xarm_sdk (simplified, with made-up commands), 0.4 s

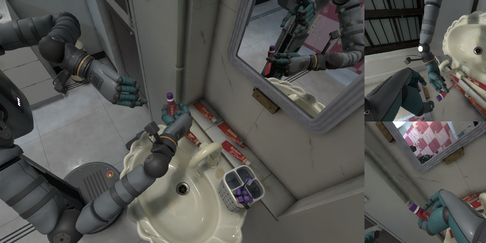R 506 -232 1051, 24 93 -27, 97 -23 8, 13, tips 15 27 124, 15 65 125, 6 45 62, -10 43 56, -22 42 51. L 415 -202 1136, 83 -11 -55, 13 99 0, 28, tips 15 -17 124, 15 -77 125, 6 -44 74, -10 -40 66, -21 -39 60. Camera 301 -571 1554, 33 45 -83, 83 -55 3
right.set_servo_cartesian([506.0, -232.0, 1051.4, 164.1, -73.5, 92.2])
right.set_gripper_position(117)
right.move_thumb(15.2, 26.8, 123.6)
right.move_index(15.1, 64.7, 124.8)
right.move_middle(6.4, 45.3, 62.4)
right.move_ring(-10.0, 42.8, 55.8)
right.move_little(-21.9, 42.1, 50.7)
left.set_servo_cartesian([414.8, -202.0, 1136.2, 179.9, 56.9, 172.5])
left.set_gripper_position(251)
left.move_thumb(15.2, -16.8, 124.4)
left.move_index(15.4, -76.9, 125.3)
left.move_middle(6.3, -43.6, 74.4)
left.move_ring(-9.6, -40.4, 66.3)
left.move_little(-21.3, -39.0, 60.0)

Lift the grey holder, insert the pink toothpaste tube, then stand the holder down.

right.set_servo_cartesian([481.7, -229.2, 1056.4, 151.6, -86.8, 103.6])
right.set_gripper_position(3)
right.move_thumb(16.2, 39.3, 120.3)
right.move_index(17.4, 52.9, 121.6)
right.move_middle(6.4, 45.0, 62.7)
right.move_ring(-10.1, 43.0, 55.7)
right.move_little(-21.5, 42.1, 50.7)
left.set_servo_cartesian([415.4, -210.6, 1131.0, 180.1, 57.0, 172.6])
left.move_thumb(15.2, -16.1, 124.5)
left.move_index(15.5, -76.1, 125.4)
left.move_middle(6.2, -43.7, 73.8)
left.move_ring(-9.7, -40.8, 66.3)
left.move_little(-21.1, -39.1, 59.5)
